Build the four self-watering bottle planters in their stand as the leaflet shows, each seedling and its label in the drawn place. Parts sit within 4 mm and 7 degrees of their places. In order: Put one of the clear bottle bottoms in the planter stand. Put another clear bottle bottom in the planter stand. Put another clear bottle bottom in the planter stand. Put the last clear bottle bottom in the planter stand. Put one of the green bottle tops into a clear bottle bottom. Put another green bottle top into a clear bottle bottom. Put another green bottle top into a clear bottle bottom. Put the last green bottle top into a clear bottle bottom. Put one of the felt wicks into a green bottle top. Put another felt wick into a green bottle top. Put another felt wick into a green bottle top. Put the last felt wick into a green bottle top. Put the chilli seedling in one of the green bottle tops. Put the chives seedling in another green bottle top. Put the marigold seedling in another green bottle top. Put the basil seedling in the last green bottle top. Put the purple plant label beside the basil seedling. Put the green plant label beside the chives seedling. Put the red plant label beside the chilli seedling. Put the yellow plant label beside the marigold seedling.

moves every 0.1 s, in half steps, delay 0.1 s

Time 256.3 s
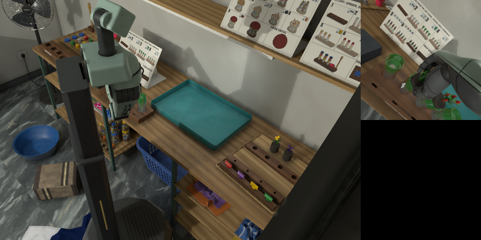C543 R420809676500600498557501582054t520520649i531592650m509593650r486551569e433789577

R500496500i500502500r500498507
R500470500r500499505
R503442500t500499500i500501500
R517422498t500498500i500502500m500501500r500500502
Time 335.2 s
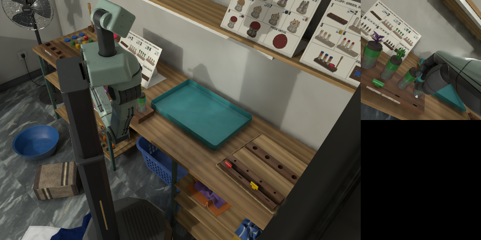C543 R429796641522595521568470567016t519538649i531574650m508574650r487548580e435804549

R593446471499502501500
R599460471497502500500
R603476470497504500500
R606496470497504500500
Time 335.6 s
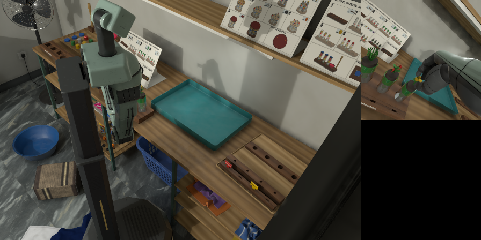C543 R450787634520596519569472566016t519538649i531574650m508574650r487548580e442805548

R607512472497504500500
R604524472499504501500
R602532472499504501500
R597538470499504501500
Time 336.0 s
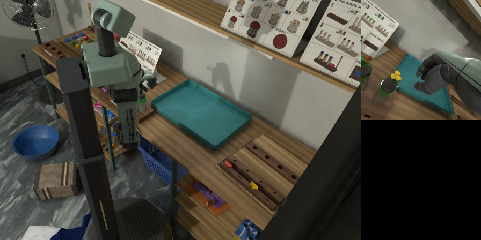C543 R474791628519597517571475565016t519538649i531574650m508574650r487548580e452808539

R596540466499504501500
R594542460
R591542457500502500500
R588540454499504501500
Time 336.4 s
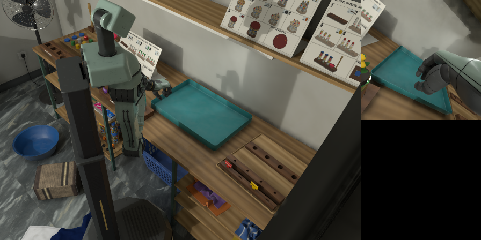C543 R495801620517597515573477565016t519538649i531574650m508574650r487548580e455810525

R585538451
R580534448
R574530445500500500500
R553520460
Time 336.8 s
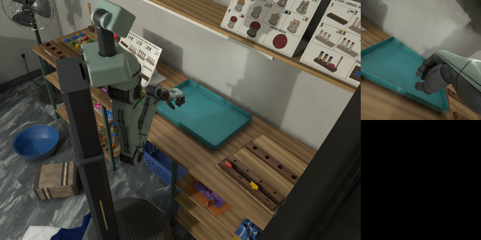C543 R511807610516598514574479564016t519538649i531574650m508574650r487548580e454810518

R522510482499502499500
hold
hold
R506502497
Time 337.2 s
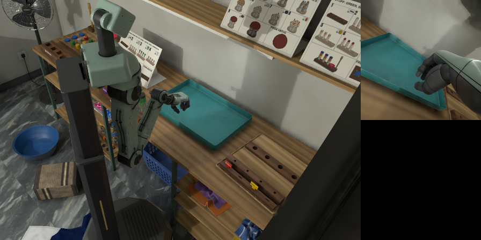C543 R516809606516598513574479564016t519538649i531574650m508574650r487548580e452810515

R529508473
R554518450499498501500
R563520439
R562520435499500501500
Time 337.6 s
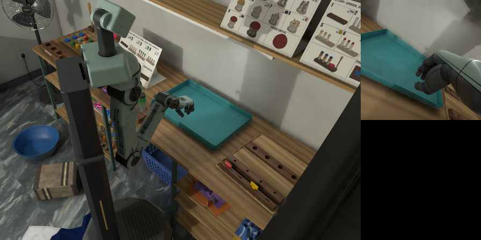C543 R526813597515598513573480565016t519538649i531574650m508574650r487548580e449810513

R561518433497500503500
R562516432
R562516429499502501500
R562516426497502503500
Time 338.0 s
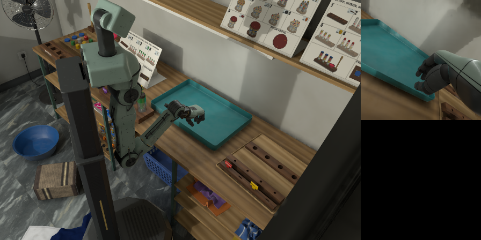C543 R540817581513598512574482565016t519538649i531574650m508574650r487548580e448810516

R561516425
R563516420496502501500
R566516418496502501500
R566516415496502501500
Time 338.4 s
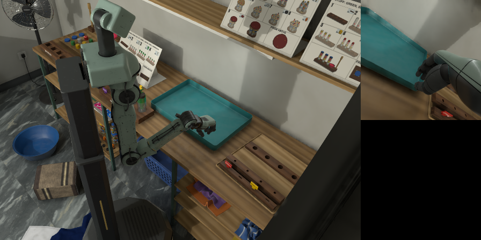C543 R554820564511599511574485565016t519538649i531574650m508574650r487548580e455810519

R566516412496502501500
R567514414497502503500
R566514415497502503500
R564514413496502501500
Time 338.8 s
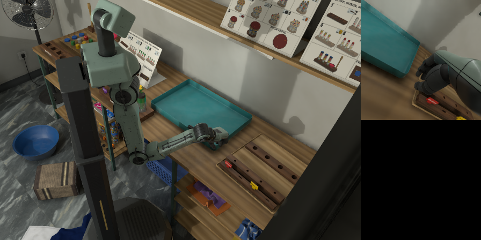C543 R569824544509599509575487565016t519538649i531574650m508574650r487548580e467809518

R563514415496502501500
R554512426496502501500
R540508444
R524504467499500501500
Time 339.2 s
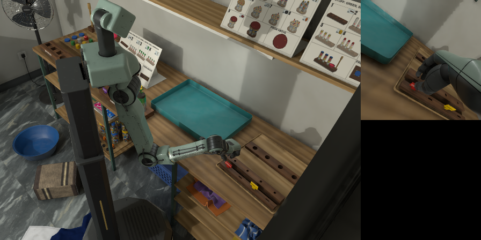C543 R581827528508599507576489564016t519538649i531574650m508574650r487548580e479807514

R509500489
hold
hold
hold
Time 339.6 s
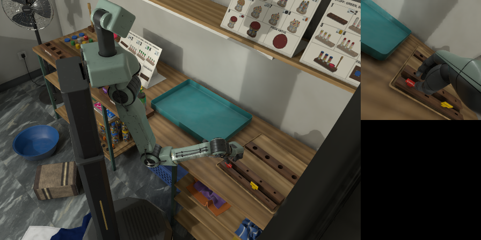C543 R582827526508599507576490565016t519538649i531574650m508574650r487548580e480806514

hold
hold
R499520501
R499538501499502499500t500502500i500498500m500498500
R499542501t500506500i500495500m500494500
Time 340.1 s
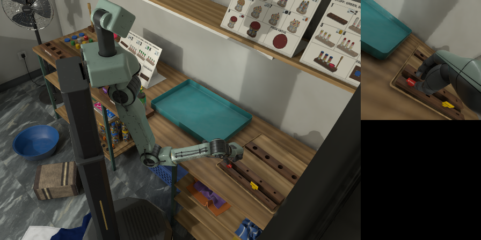C543 R582831526508599507576490564015t519539649i531573650m508573650r487548580e478807514

R500536500
R500522500t500505500i500495500m500494500
Rt500505500i500495500m500494500
Rt500505500i500495500m500494500
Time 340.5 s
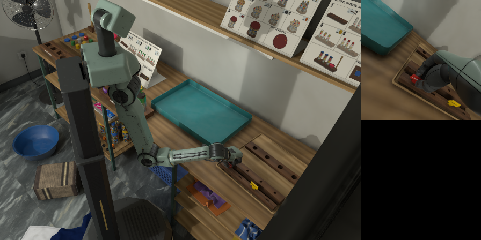C543 R582836526508599506576490564003t520545649i531567650m508566650r487548580e477807515

Rt500500499i499494500m500498500
Rt500505498i499498499m500498498
Rt501509497i499498498m499497497r500501497
Rt501513496i499498498m499496497r500500496
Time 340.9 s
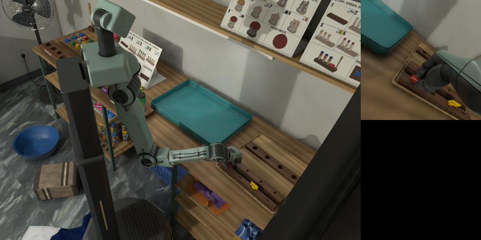C543 R582836527508599506576490564001t519545649i531565650m508565650r487548579e477807515

hold
Rt501510497i499495498m500495498r500500497
Rr500500497
Rr500500497
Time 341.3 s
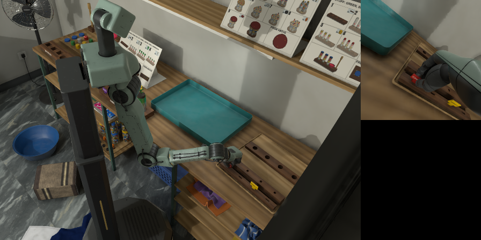C543 R582836527508599506576490564000t519547648i531566650m508565650r487548575e477807515

Rr500501497
R500498500r500501497
R500486500
R500474500r500501497
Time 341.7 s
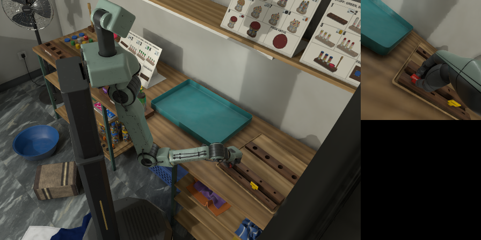C543 R582835527508599506576490564000t519547648i531566650m508565650r487549571e477807515

R499466501
R496462504
R491466514r500502498
R485476522500498500500
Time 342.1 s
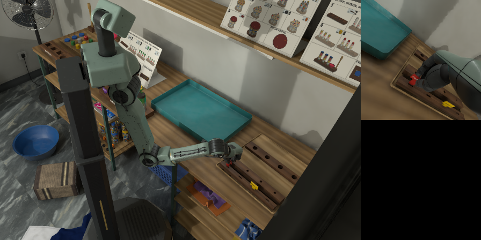C543 R581827528509599506576489564000t519547648i531566650m508565650r487551568e478807515

R488488517
hold
hold
hold
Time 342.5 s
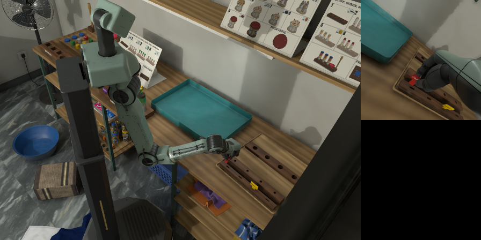C543 R579825530509599506576489564000t519547648i531566650m508565650r487552567e477807515

hold
hold
R482494522501500499500
R463490545
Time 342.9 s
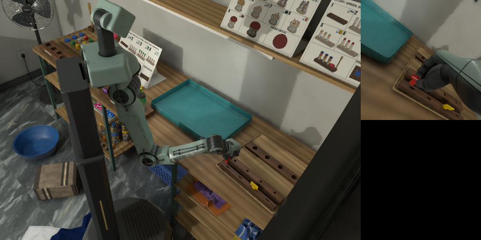C543 R578825532509599507576489564000t519547648i531566650m508565650r487552567e476808516

R446486566503498497500
R437482577
R436482581502498496500
R439484581
